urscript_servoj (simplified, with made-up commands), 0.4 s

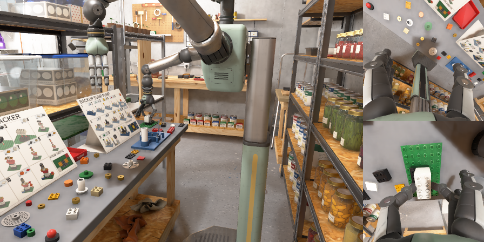R joints 82 44 -106 61 -69 5 110, 600 -412 65, 0 -1 -100, 100 -2 0, 24, tips 0 -22 143, 23 80 145, 0 20 145, -23 78 145. L joints 153 53 -143 108 -84 33 -107, 462 389 397, 0 -1 -100, 54 -84 1, 126, tips 0 76 145, 23 -74 147, 0 -74 147, -23 -74 147. Torso joints 821. Base. Camera -94 1280 502, 25 -93 -25, -96 -26 1
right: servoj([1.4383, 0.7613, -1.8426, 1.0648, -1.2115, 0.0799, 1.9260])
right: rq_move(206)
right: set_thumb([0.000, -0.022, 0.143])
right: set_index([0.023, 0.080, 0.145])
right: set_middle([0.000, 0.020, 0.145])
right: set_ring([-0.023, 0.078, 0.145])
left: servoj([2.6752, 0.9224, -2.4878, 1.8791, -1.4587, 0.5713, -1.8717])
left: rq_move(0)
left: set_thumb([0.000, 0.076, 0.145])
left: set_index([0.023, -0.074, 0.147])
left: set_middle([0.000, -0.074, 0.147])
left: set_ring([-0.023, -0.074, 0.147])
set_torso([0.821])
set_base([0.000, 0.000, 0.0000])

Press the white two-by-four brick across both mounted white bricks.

right: servoj([1.4481, 0.7790, -1.8306, 1.1041, -1.2272, 0.0636, 1.9428])
right: rq_move(232)
right: set_thumb([0.000, -0.019, 0.142])
right: set_middle([0.000, 0.014, 0.143])
left: servoj([2.6814, 0.9237, -2.4877, 1.8800, -1.4636, 0.5739, -1.8741])
set_torso([0.820])
set_base([0.000, 0.000, 0.0001])
